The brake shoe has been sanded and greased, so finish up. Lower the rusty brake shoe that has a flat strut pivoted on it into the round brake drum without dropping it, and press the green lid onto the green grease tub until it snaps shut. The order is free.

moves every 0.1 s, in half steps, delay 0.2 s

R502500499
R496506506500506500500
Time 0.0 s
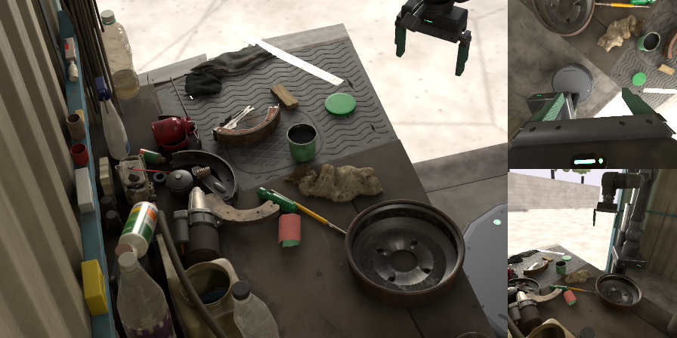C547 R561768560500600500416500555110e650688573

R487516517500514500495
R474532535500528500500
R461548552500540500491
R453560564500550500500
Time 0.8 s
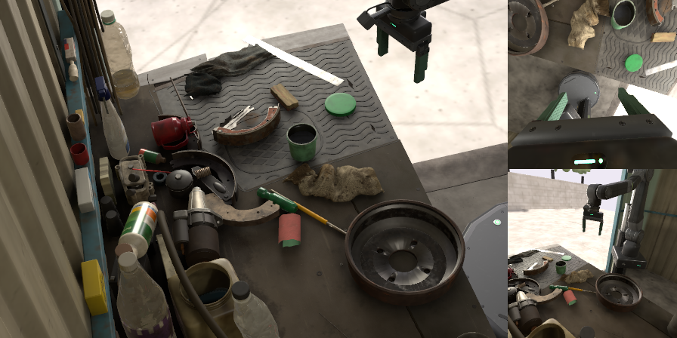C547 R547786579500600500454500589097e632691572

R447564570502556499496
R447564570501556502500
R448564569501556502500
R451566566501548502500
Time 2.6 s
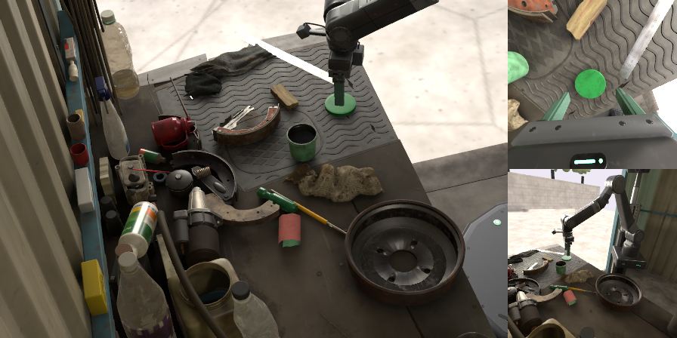C547 R524827610500600500523500597087e592711584

hold
hold
R500500500
R495510498
R492524496
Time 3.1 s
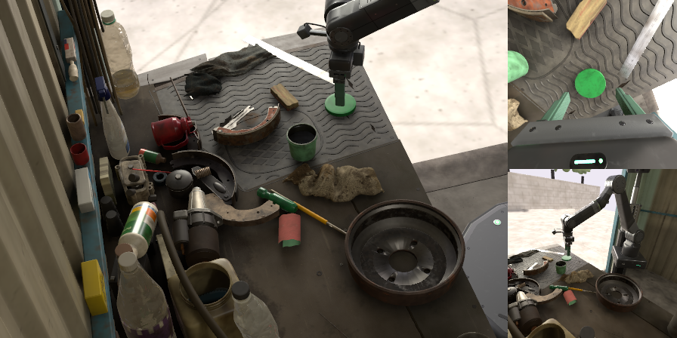C547 R524827610500600500523500597087e592711584

R494538496
R499544496
R499538498
R502528499
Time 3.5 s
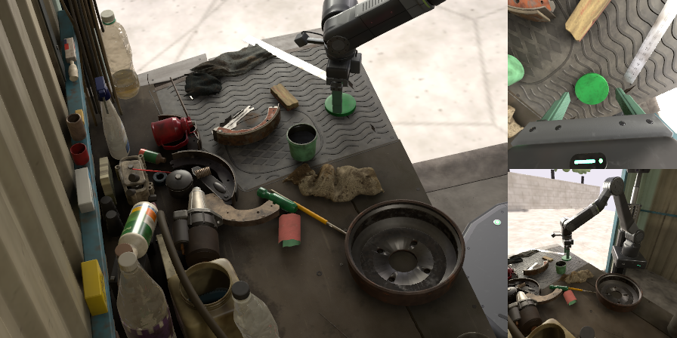C547 R522835609500600500523500597087e588715584

R502512499
hold
R502498499
R502500499500500500460
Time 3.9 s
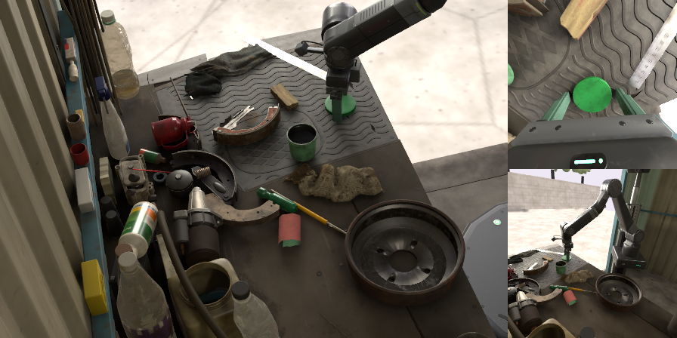C547 R522839609500600500523500597087e586716584

R502500499500500500460
R502498499500500500460
hold
hold
R502498499500500500490
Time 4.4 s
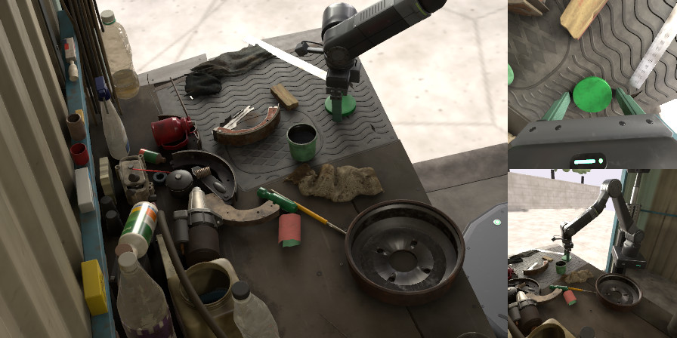C547 R522839609500600500523500597077e586716584

R502498499500500500490
R500498500500500500490
hold
R503500501
hold
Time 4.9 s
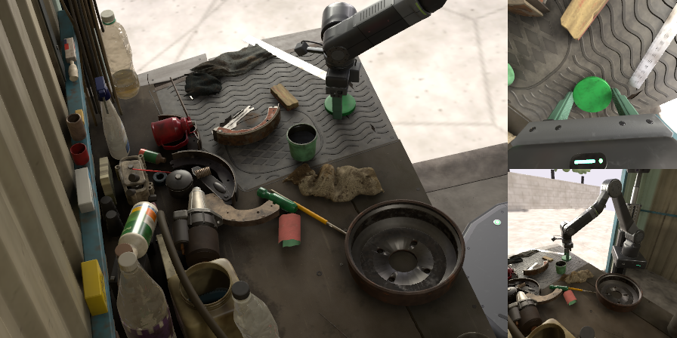C547 R522839609500600500523500597073e586717584

hold
hold
R502482499
R502460499
R502432499
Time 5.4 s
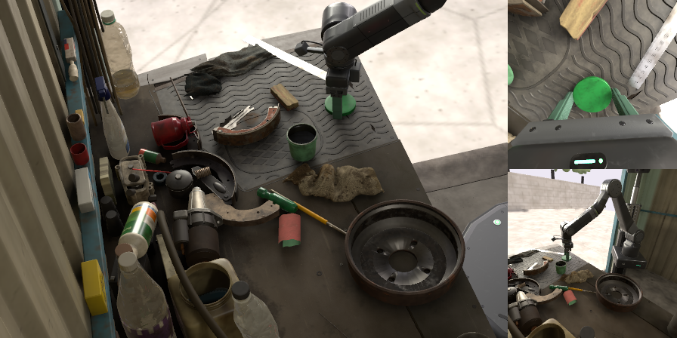C547 R522838609500600500523500597073e586716585

R501414496
R491414480
R479428465
R478456461
